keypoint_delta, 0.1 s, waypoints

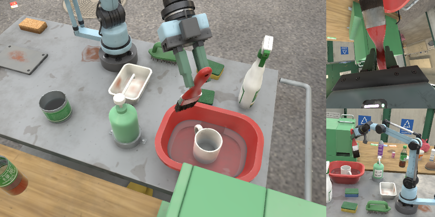R 68 388 374, 27 64 -72, 93 0 36, 26. Camera 741, -1 79 61, 100 1 0

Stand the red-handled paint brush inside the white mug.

R550580504536461483512461479
